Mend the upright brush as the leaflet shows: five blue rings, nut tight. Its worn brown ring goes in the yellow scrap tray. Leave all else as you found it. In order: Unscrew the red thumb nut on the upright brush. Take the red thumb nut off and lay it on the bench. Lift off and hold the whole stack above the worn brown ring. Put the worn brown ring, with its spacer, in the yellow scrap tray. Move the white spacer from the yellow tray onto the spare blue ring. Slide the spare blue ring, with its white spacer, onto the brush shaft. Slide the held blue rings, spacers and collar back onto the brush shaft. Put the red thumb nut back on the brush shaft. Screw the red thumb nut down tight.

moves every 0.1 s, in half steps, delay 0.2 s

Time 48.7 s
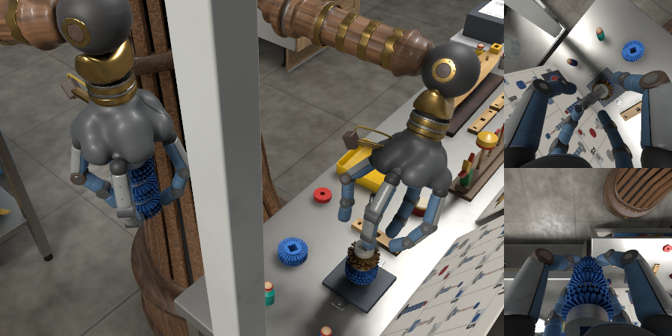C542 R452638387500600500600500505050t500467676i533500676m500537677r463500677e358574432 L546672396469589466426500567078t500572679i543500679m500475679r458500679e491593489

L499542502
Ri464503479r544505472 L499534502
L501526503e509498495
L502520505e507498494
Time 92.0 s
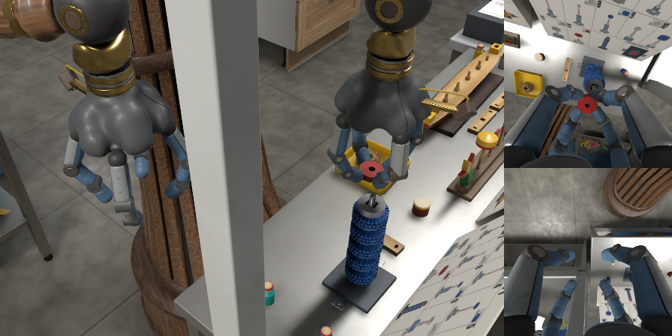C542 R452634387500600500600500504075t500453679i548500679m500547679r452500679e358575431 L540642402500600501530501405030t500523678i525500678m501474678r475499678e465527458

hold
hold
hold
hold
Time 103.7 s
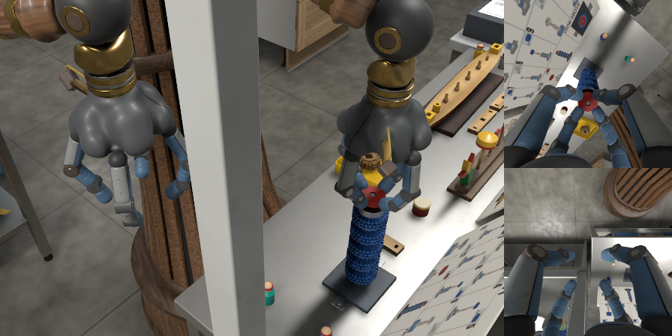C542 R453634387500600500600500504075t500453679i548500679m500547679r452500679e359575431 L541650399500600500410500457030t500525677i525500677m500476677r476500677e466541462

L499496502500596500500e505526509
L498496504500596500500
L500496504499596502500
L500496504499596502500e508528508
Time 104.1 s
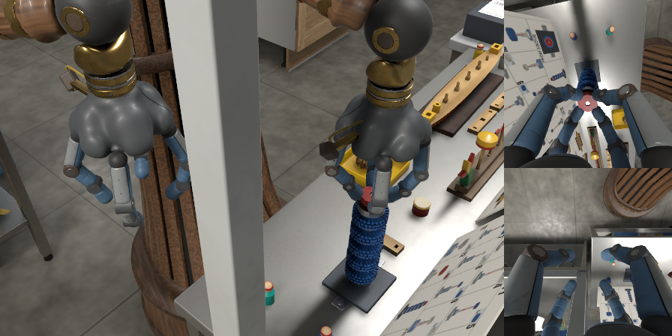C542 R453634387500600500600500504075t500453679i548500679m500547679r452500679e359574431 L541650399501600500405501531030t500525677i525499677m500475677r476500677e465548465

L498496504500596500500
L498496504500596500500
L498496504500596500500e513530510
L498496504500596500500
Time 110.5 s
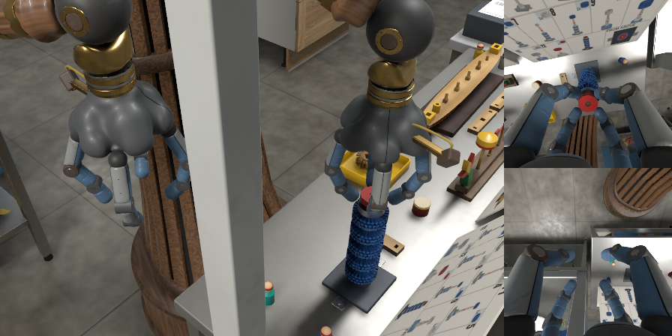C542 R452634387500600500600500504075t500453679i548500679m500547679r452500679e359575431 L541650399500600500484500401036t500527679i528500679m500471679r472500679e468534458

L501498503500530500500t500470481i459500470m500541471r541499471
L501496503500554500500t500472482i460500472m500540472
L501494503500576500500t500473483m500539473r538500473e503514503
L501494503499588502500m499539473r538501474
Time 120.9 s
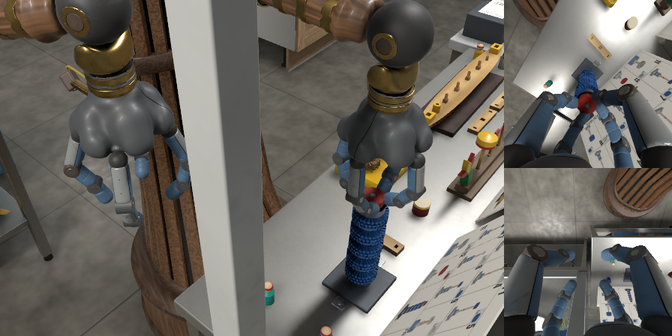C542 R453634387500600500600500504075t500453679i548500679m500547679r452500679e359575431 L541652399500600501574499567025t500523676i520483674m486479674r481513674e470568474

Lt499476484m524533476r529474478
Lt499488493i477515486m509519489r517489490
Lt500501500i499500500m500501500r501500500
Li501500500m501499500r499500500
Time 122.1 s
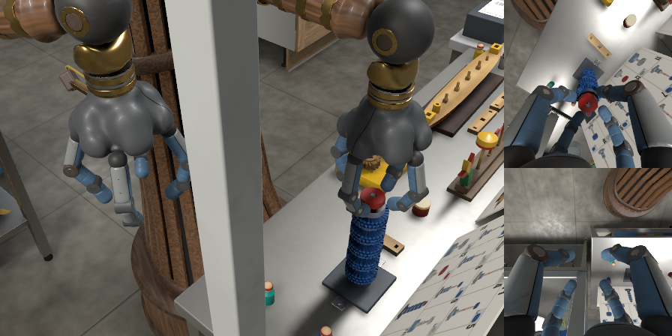C542 R452634387500600500600500504075t500453679i548500679m500547679r452500679e359575431 L541651399500600500576500565053t500537678i534491677m493464678r465509677e470568475

L501468503r501498500
L502452505t500501500i501502500m501500500r501499500
L501444507e492476488
L507448514e491478490
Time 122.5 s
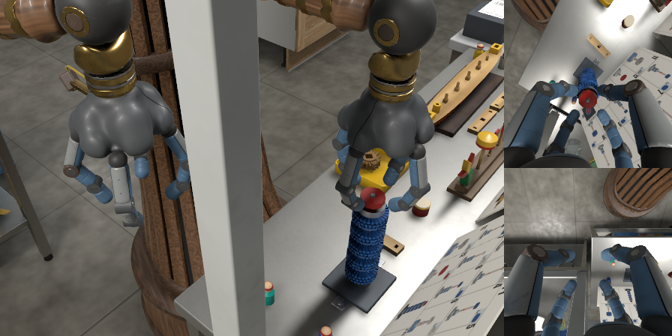C542 R452634387500600500600500504075t500453679i548500679m500547679r452500679e359575431 L541647399500600500576500565057t500538679i538499679m499461679r461500679e469567474

L516454527e495488496
L528464545e497500501
L536474562e499506506
L541482571e501512507
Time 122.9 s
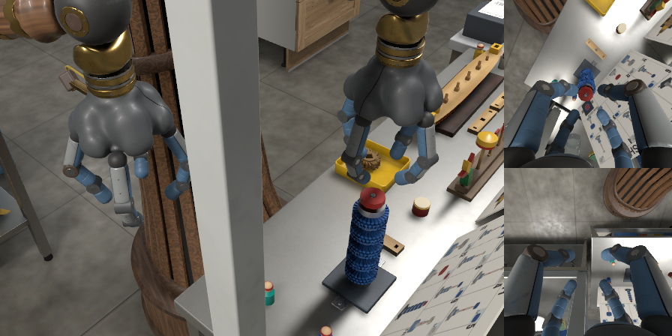C542 R452634387500600500600500504075t500453679i548500679m500547679r452500679e359575431 L544635405500600500576500565058t500539679i538500679m500461679r461500679e466564474

L541482571e504512506
L536484562e506512505
L527486547e506506501
L517494530
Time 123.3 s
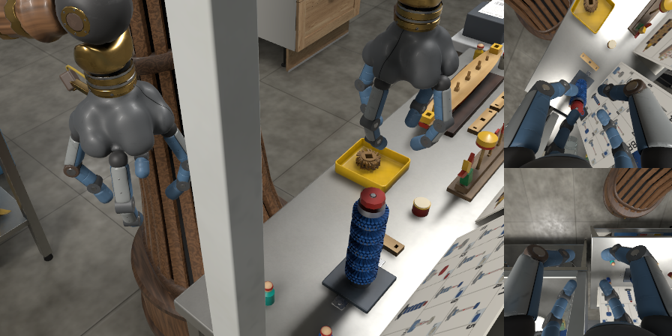C542 R453634387500600500600500504075t500453679i548500679m500547679r452500679e359575431 L552631418500600499576501565058t500539679i538500679m500461679r461500679e466566476

L508498512
hold
hold
L500498504
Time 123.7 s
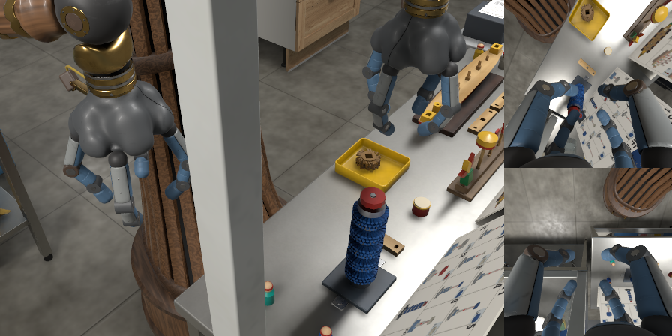C542 R452634387500600500600500504075t500453679i548500679m500547679r452500679e359575431 L555630423500600500576500565058t500539679i538500679m500461679r461500679e466567477

hold
hold
hold
hold
hold
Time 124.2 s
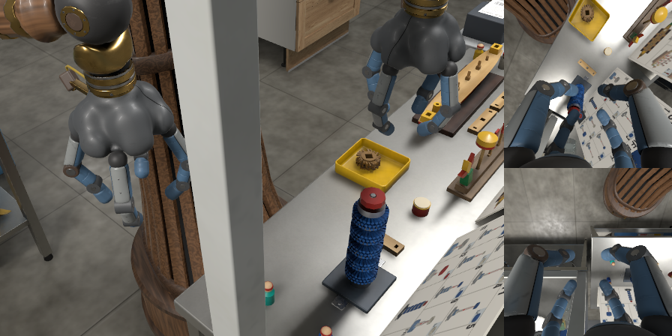C542 R452634387500600500600500504075t500453679i548500679m500547679r452500679e359575431 L555630423500600500576500565058t500539679i538500679m500461679r461500679e466567477

hold
hold
hold
hold
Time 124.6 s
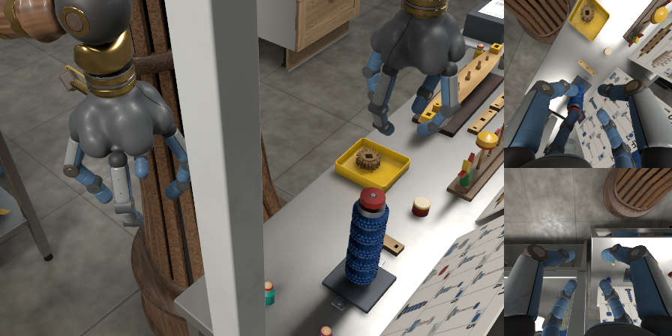C542 R452634387500600500600500504075t500453679i548500679m500547679r452500679e359575431 L555630423500600500576500565058t500539679i538500679m500461679r461500679e466567477

hold
hold
hold
hold
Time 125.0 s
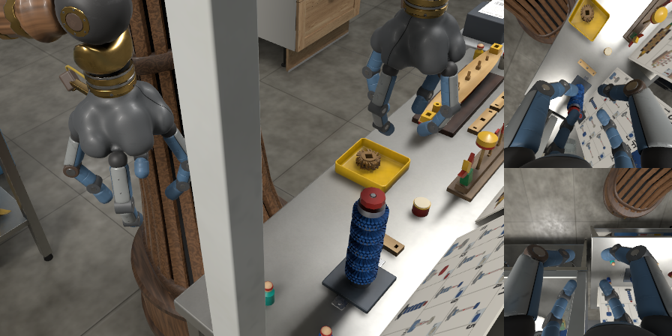C542 R452634387500600500600500504075t500453679i548500679m500547679r452500679e359575431 L555630423500600500576500565058t500539679i538500679m500461679r461500679e466567477

done
